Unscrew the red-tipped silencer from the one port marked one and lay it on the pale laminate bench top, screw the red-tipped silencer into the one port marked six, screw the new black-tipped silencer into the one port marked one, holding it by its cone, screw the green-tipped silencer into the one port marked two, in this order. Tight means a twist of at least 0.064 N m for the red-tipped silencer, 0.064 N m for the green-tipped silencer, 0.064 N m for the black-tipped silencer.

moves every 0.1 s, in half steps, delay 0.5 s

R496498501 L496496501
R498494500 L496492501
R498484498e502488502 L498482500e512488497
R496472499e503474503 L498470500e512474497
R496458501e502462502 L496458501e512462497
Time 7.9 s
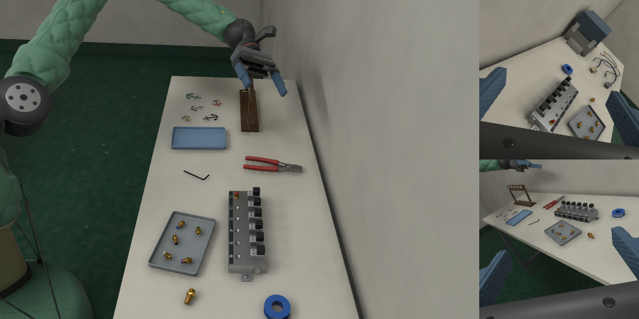C539 R413623315564519574574509433110e315722281 L523627477533529410418461458110e398583590

R496450501e506456499 L496448499e509458496
R496448501e505454497 L496446499e509458496
R498454498e504456499 L498452500e512460497
R498454498e504458501 L498454500e512460497
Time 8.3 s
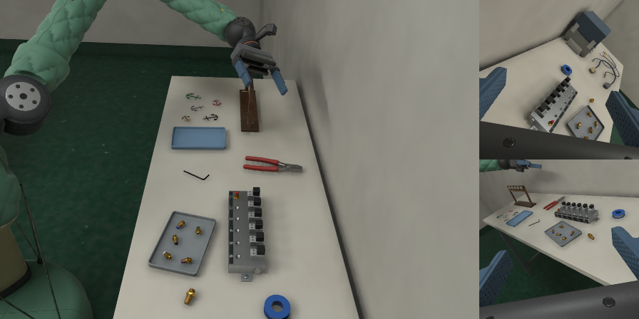C539 R413621315564519574574509433110e316720280 L523624477533529410418461458110e398582589

R498454500e504458501 L498454500e512460497
R496456501e502460502 L496454499e512460497
R496458501e502460502 L496456499e512460497
R496458501e502462502 L496456501e512462497
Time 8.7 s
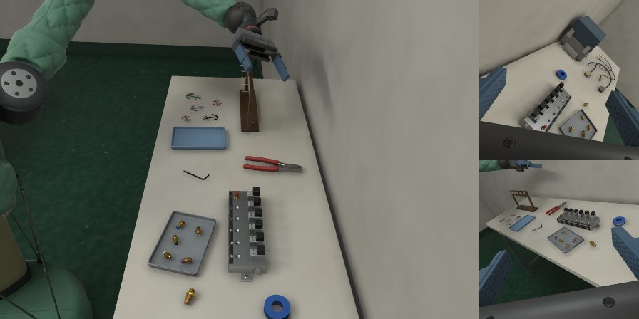C539 R413611315564519574574509433110e316711280 L523614477533529410418461457110e398573589

R496458501e502462502 L496458501e512462497
R496458499e502462502 L496458501e512462497
R498458498e503462503 L498458498e514462497
R498458500e503460503 L498456498e514462497
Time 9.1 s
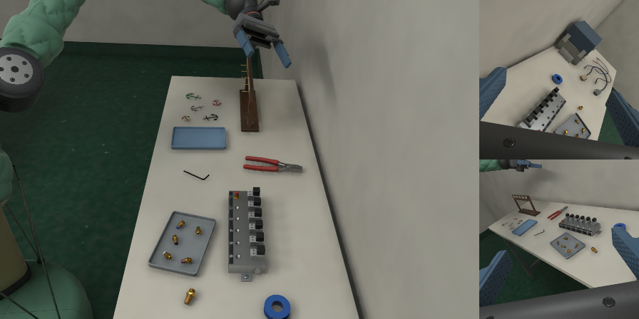C539 R413602315564519574574509433110e316701280 L523605477533529410418461458110e398564589

R496462501e501462504 L496460501e514462499
R496470499e497470507 L496468501e514468499
R496482499e499482506 L496480501e514482499
Le514496497
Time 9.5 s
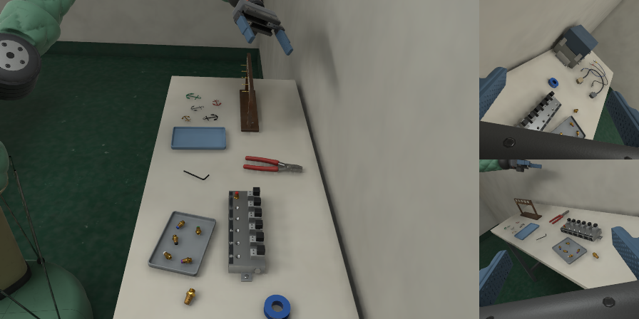C539 R413594315564519574574509433110e316693280 L523597477533529410418461458110e398555589

R498498500
hold
hold
L493496497502500500460
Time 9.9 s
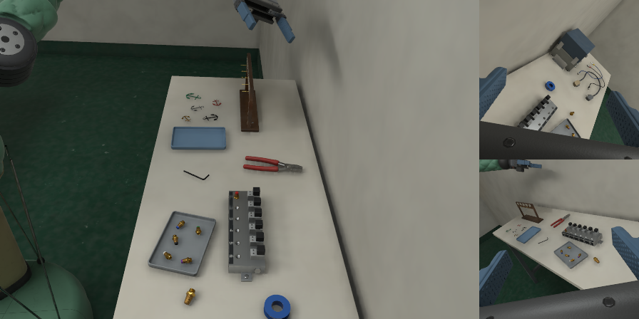C539 R413586315564519574574509433110e315685280 L523589477533529410418461458110e398546590

L487506486506494501460
L480520472511488502460
L465544452521478504460
L457562442528470508460
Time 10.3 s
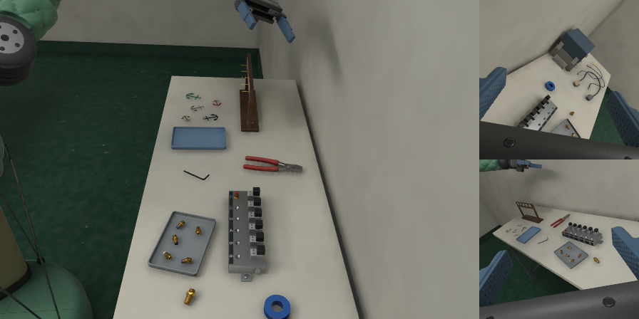C539 R413586315564519574574509433110e315684281 L523589477533529410418461458110e398546590

L457566442529468510471
L463560453525472511500
L469560460523474513500
L470562464521474514500
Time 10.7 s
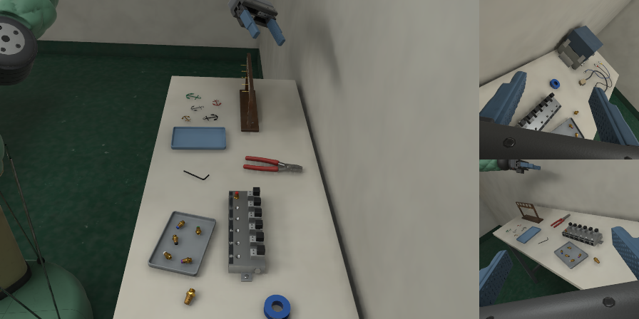C539 R413586315564519574574509433110e315684281 L521593473538535414422463450062e397542588

L470562464521474514500
L469566462520472516500e561418356
L471568461518472519500e572446370
L474572465518472519500e583472392
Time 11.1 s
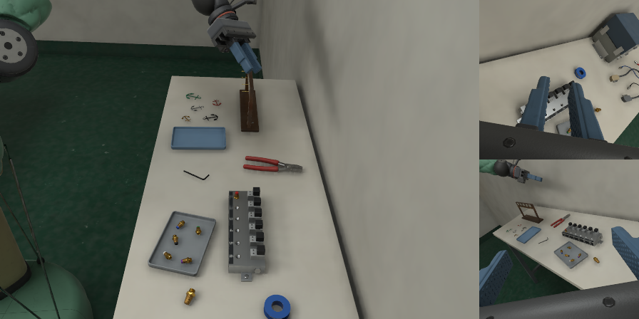C539 R413586314564519574574509433110e315684281 L512608461552555434439470427022e398519571

L474584467517470521500e604500412
L476598464516468525500e625534436
L481602467513470524500e637574479
L484600475511472522500e635592491
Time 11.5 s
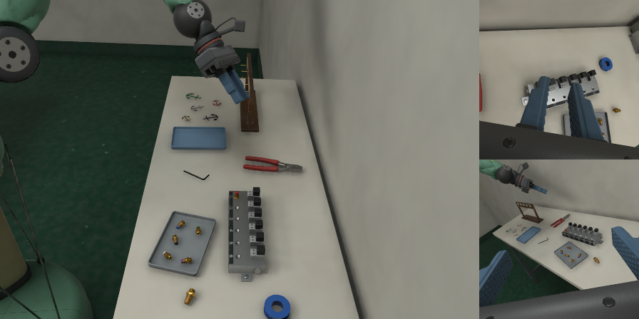C539 R413586315564519574574509433110e316684281 L507623452556570455459476412022e408499544

L490596482508478519500e621582474
L494592483505482513500e608574460
L497572488502490508500e582564470
L499550494501496504500e556552484
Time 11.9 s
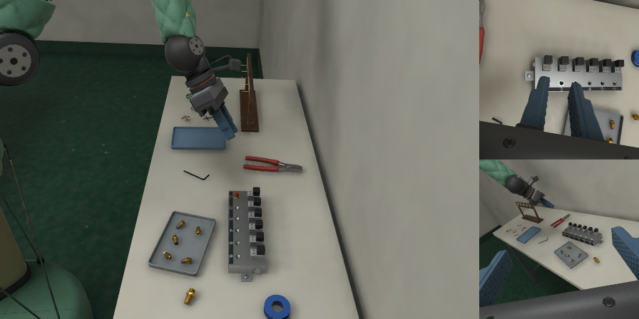C539 R413586315564519574574509433110e316684281 L502643444550583478484483403022e428499527

L500522498e533532491
L498504500e516514490
Le512506489
hold
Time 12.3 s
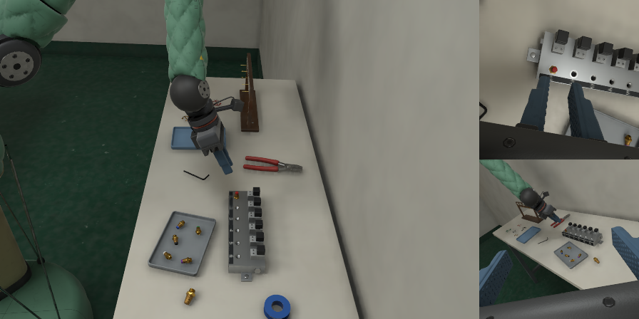C539 R413586315564519574574509433110e315684281 L501665440542590490502488401022e452516525

hold
hold
hold
L494494501
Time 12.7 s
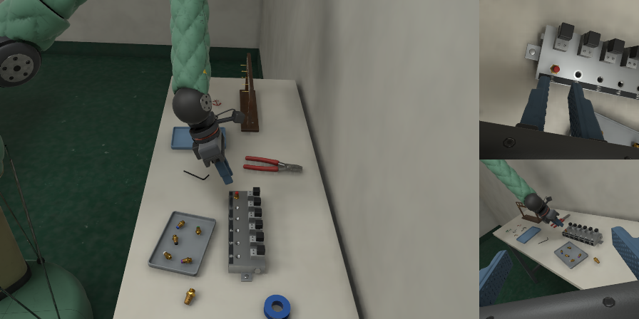C539 R413586315564519574574509433110e315684280 L501670439541591490502488401022e458523524

hold
hold
L498496500
hold
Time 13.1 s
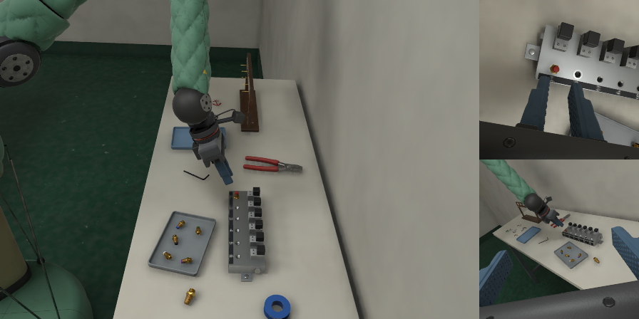C539 R413586315564519574574509433110e315684281 L501670439541591490502488401022e459523524

L498496502500502500500
L500500502503510505500e509506492
L502504502505518513500e510504488
L506508499506524519500e508482453
L508508498509530521500e510468424
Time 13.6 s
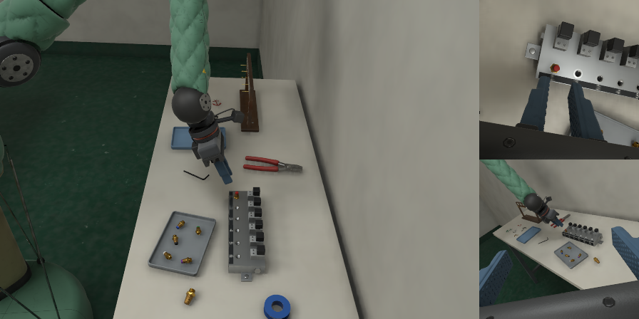C539 R413586315564519574574509433110e315684281 L501670439541591490502488401022e458523524

L510508498511532522500e521502463
L512510497513536524500e536554523
L511516502516540527500e548582541
L509522502516538525500e551578520
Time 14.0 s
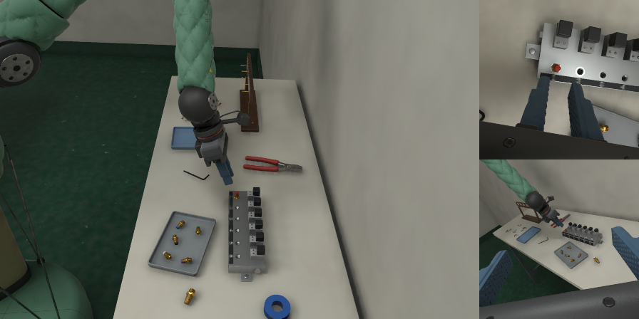C539 R413586315564519574574509433110e315684280 L502671440534593489494490401022e458523524

L508532500514530519500e553564489
L503538497511520512500
L499532496
L496520501502502500500
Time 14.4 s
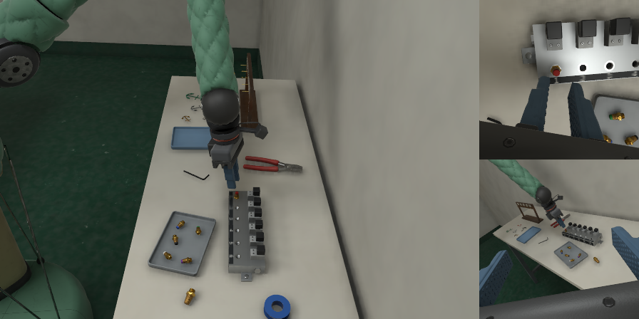C539 R413586314564519574574509433110e316684281 L505674439514599492470496405022e461523520

L497510503
hold
hold
hold
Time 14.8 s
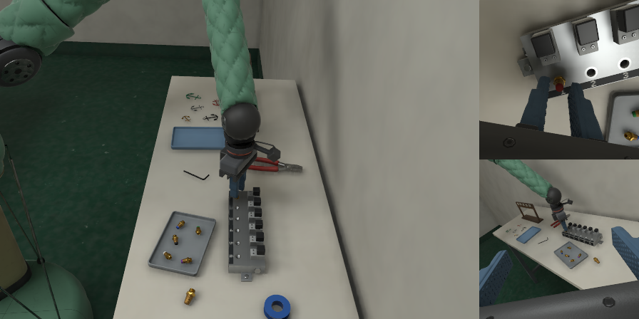C539 R413586315564519574574509433110e315684281 L507682439500600500452500412022e470536522

hold
hold
L498496500500500500478
L496498501
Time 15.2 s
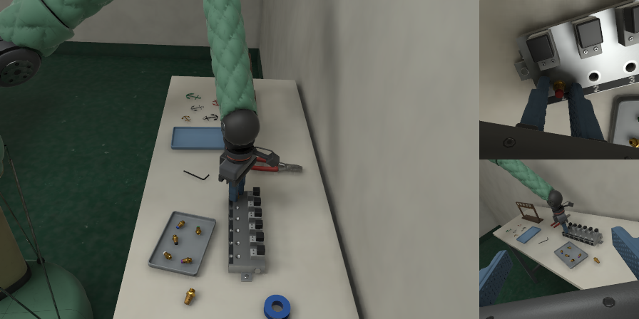C539 R413586315564519574574509433110e315684280 L506684439500600500452500412022e472538520

hold
hold
hold
hold
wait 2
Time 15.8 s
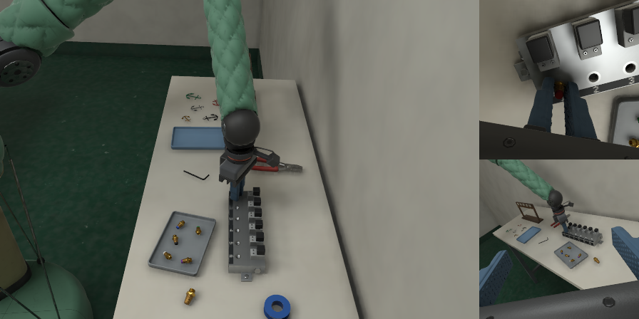C539 R413586315564519574574509433110e315684281 L506684439500600500452500412012e472538520

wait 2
L498498500500486500500e509500477
L498498500500468500500
L498498500500446500500e508488461
L498498500500426500500
L498496500500408500500e502470434
L498496500500392500500
L498496498502388500500e499460410
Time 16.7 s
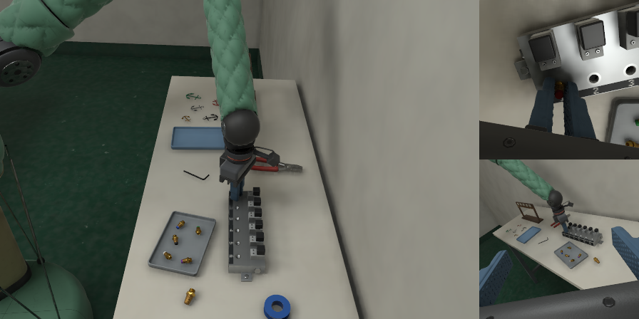C539 R413586315564519574574509433110e315684281 L506685439500600500459500409012e472537519

L498496500502386500500e497458398
L498496500500388500500e495466401
L498496500500386500500
L498496500502390500500
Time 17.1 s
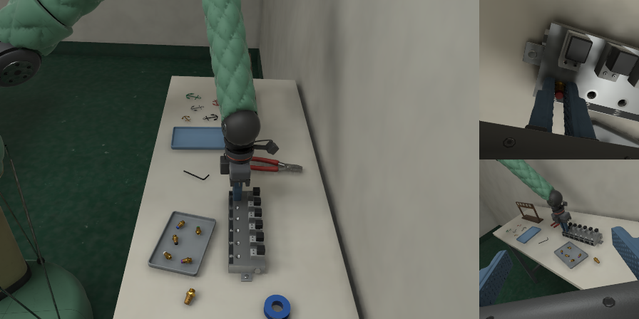C539 R413586315564519574574509433110e315684281 L506685439500600499518499402012e471531511

L498496500502392500500e498490435
L498496500500392500500e505502466
L498496500500390498500e508508488
L498496500500394498500e511510494
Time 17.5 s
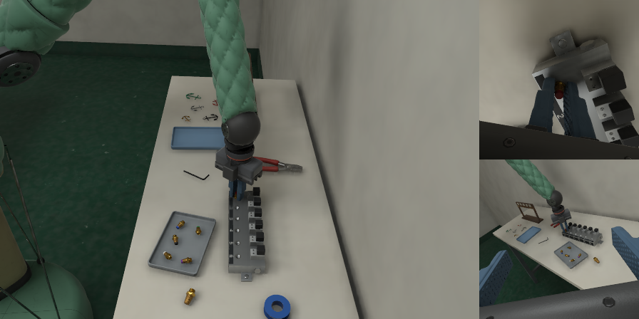C539 R413586315564519574574509433110e315684281 L506685439500600499587500451012e468521493

L498496500500392500500e511510496
L498496498500390500500e511510494
L498496498500390500500e509510494
L498496498500390498500e509512496
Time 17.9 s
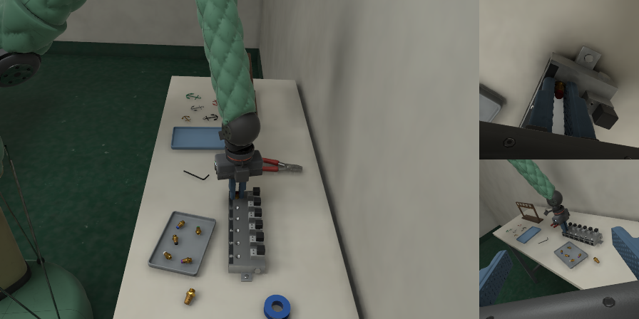C539 R413586315564519574574509433110e316684280 L506685439500600500595500531012e466516481

L498496500500392498500e509510496
L498496500498392500500e509510496
L498496500498390500500e509510496
L498496500500392498500e509510494
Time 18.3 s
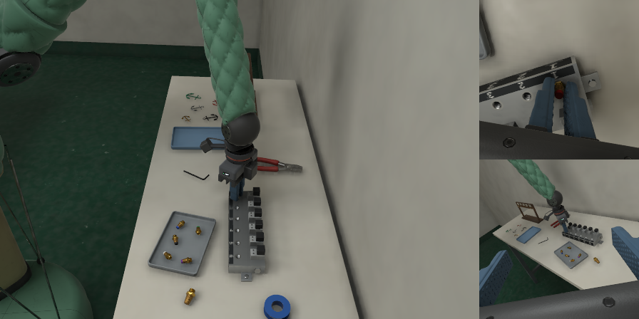C539 R413586315564519574574509433110e315684281 L506685439500600500541500591012e466516481

L498496500500392498500e509510494
L498496500500390500500e509510494
L498496500500392500500e509510494
L498496500500404498500e509510494
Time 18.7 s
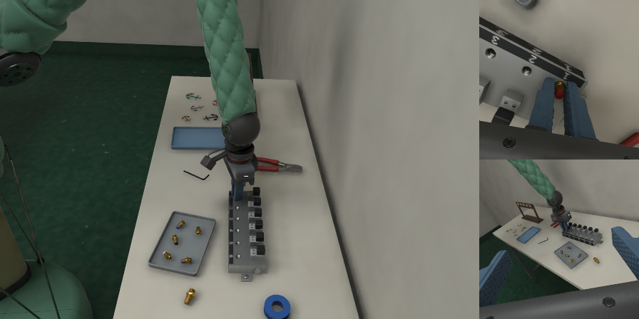C539 R413586315564519574574509433110e315684281 L506684439500600500461500592012e466516481

L498496500500446500500
L498496500500484500500
hold
hold
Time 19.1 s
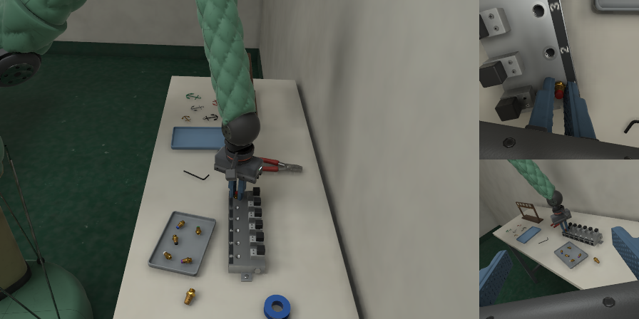C539 R413586315564519574574509433110e315684280 L506684439500600500406500534012e466516481

L498496500500500500510
L498496500500500500508
hold
hold
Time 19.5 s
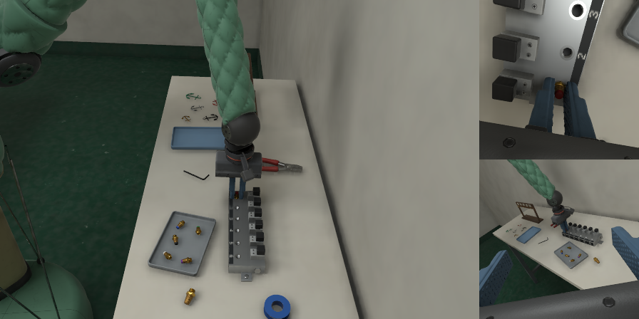C539 R413586315564519574574509433110e316684280 L506684439500600500400500500012e466516481

hold
hold
hold
hold
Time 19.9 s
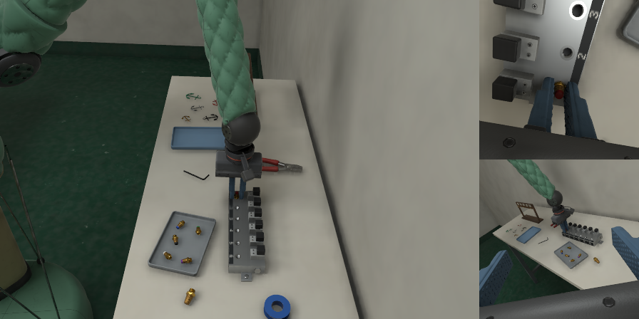C539 R413586315564519574574509433110e316684280 L506684439500600500400500500021e466516482

L496496501500514498500e514518517
L496496501500532500500e521530551
L498496500500552500500e527548586
L498496500500570500500
L498496500500590500500
L498496498500604498500
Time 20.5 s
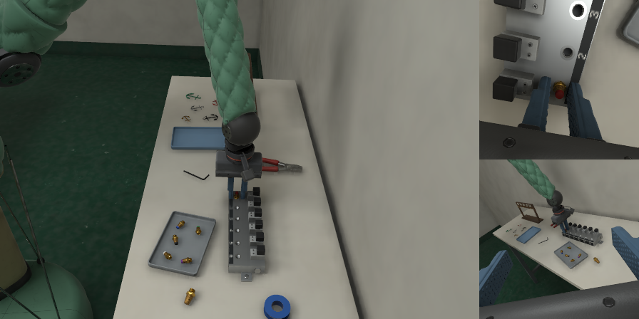C539 R413586315564519574574509433110e315684280 L506684439500600500400500501020e466516482

L498496498500610498500e520556565
L496496501502612500500
L498494500502614500500e518558553
L498496500500616500500e515558550
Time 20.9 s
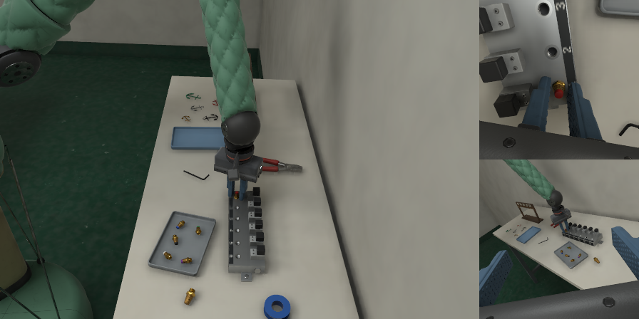C539 R413586315564519574574509433110e315684280 L506684439500600500407500537020e469523498

L498496500500612500500
L496496501500608500500e513548532
L496494501500610500500
L498494500502608500500e512540520
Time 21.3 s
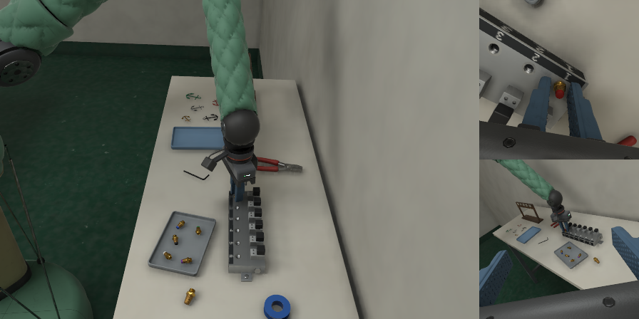C539 R413586315564519574574509433110e315684281 L506684439500600500475500597020e471533515

L498496500502610500500
L498496498500608500500e511536514
L496496501500608500500
L496496501500608500500e509532512
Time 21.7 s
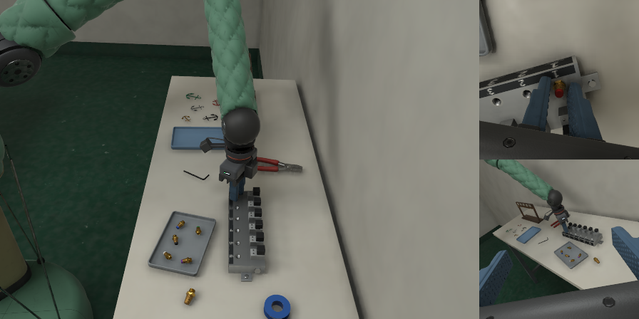C539 R413586315564519574574509433110e315684280 L506684439500600500556500583020e472544527

L496496501500610500500
L498496502500610498500e508526507
L498494500500610498500
L496494501502608500500
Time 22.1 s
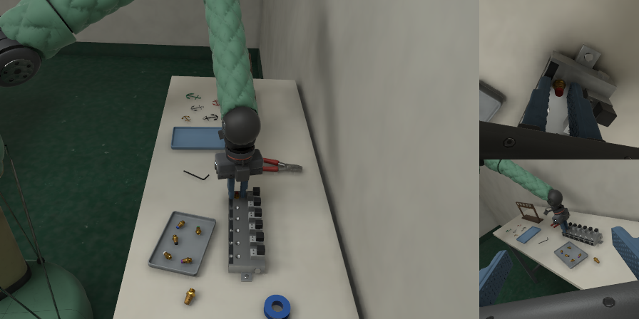C539 R413586315564519574574509433110e315684281 L506684439500600500597500524020e472551534

L498496500500608500500e510522498
L498496500500608500500
L498496500500610500500
L496496501500610500500
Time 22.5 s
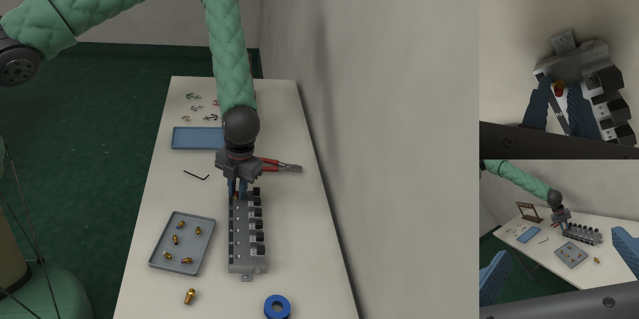C539 R413586315564519574574509433110e315684281 L507684439500600500577500436020e472558539

L497496503500600500500e507514496
L497496503500558498500
L498494500500518498500
hold
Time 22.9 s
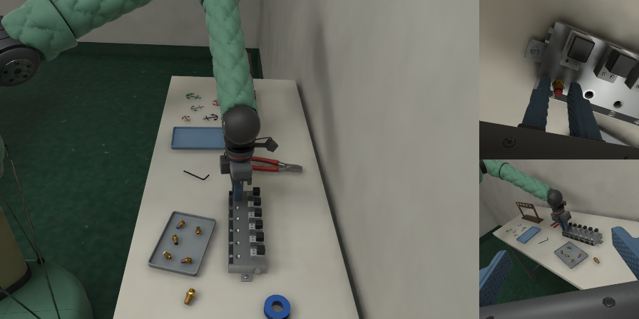C539 R413586315564519574574509433110e315684281 L506683439500600500506500400020e473562542

hold
L497496503500500500480
L497496503500498500500
L497496503500486500500
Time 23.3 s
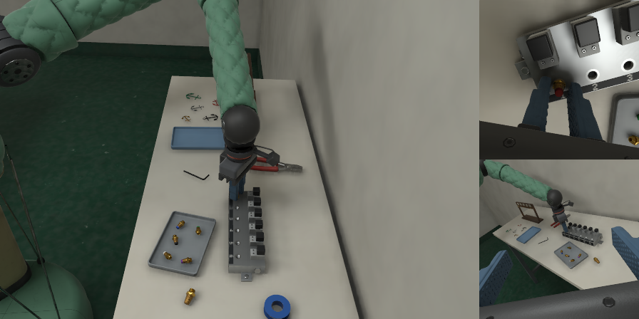C539 R413586315564519574574509433110e315684280 L506683439500600500450500413020e472566544

L496496501500470500500
L496496501500448500500
L496496501500428500500
L496496501500410500500e509478474
L496496501500396500500
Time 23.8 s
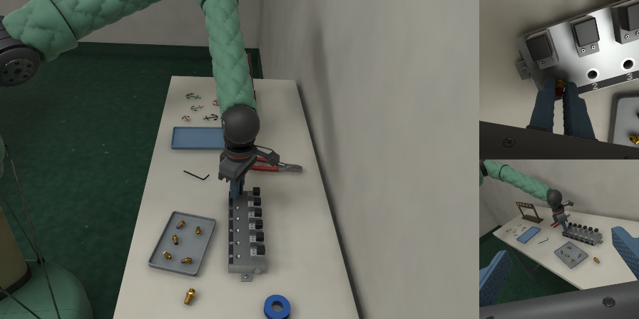C539 R413586315564519574574509433110e315684280 L506683439500600500450500413009e472566544

L496496501500394502500
L496496501500392502500e509480474
L496496501500390500500
L496496501500390500500e509476465
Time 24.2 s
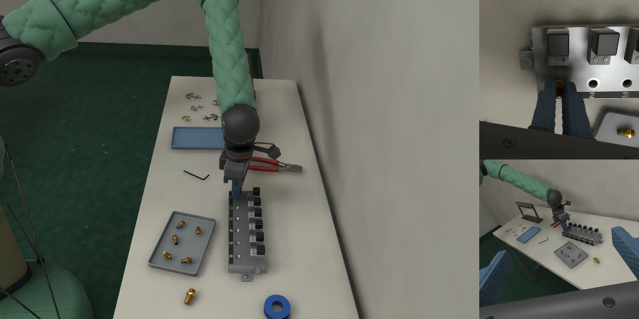C539 R413586315564519574574509433110e315684280 L506683439500600500485500401008e472565544

L498496500500392500500
L496496501500392500500
L496496501500392500500e508474463
L496496501500390500500
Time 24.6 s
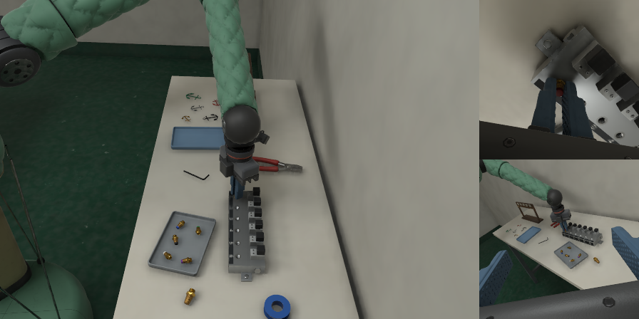C539 R413586315564519574574509433110e315684281 L506683439500600500561500421008e472559541

L498496500500390500500e507470458
L498496500500388500500
L498496500500388500500e506468454
L498496500500388500500
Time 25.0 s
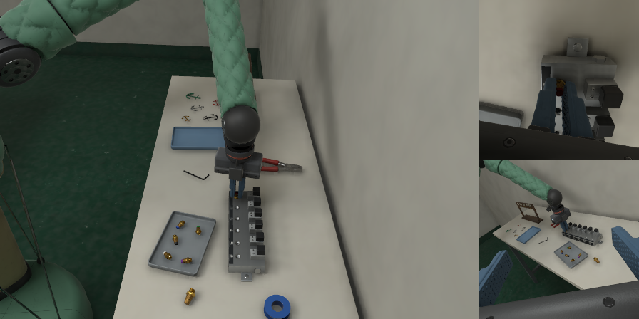C539 R413586315564519574574509433110e315684281 L506683439500600500600500493008e472554537

L498496500500390500500e505466446
L496496501500392500500
L496496501500388500500e503462436
L496496501500390500500
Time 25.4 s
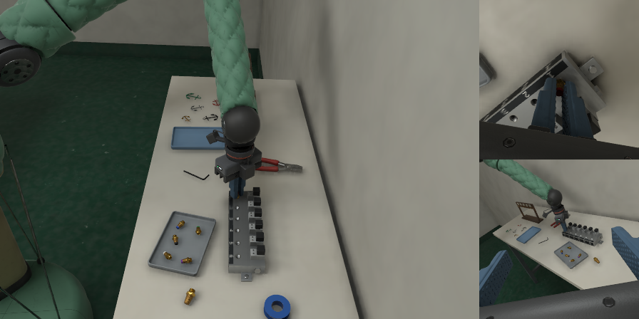C539 R413586315564519574574509433110e315684281 L506683439500600500579500561008e472546530

L498496500500390500500e502460422
L498496500500392500500
L496496501502390500500e497462411
L496496501502390500500
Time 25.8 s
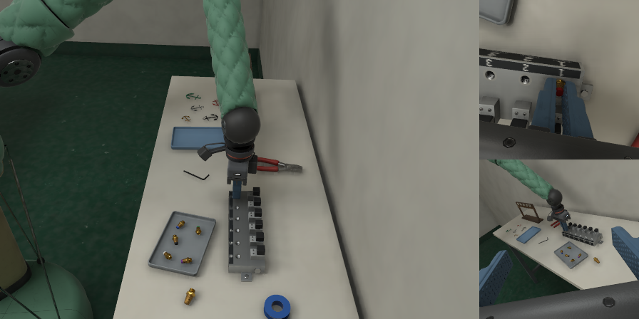C539 R413586315564519574574509433110e315684281 L506683439500600500506500600008e471537520

L496496501502390500500e493466401
L498496500500396500500
L498496500500436500500
L498496500502478500500
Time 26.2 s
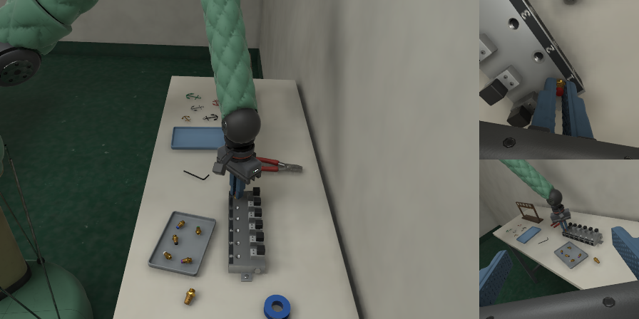C539 R413586315564519574574509433110e315684281 L506683439500600499430500572008e469526506

hold
L498496500
L498496500500500500510
L498496500500500498507
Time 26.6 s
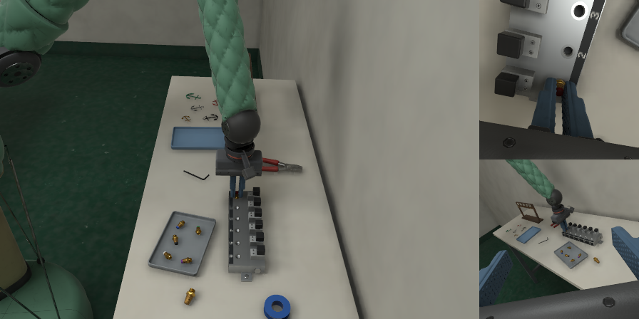C539 R413586315564519574574509433110e316684280 L506683439500600500401500488008e466518488

hold
hold
L496496501500504500500
L496496501500514500500e517522523
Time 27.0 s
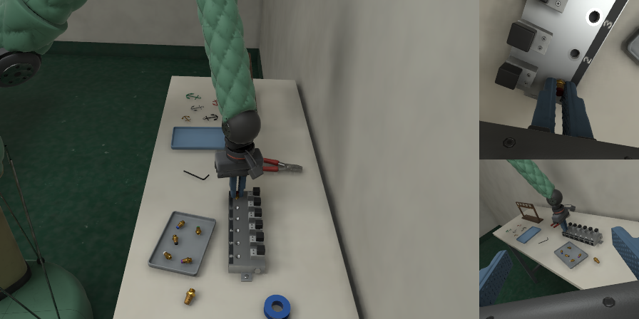C539 R413586315564519574574509433110e316684280 L506683439500600500403500478008e466517485

L498496500500530500500e521532549
L498498500500552500500
L496498501500572500500
L498496500500590500500e522548565
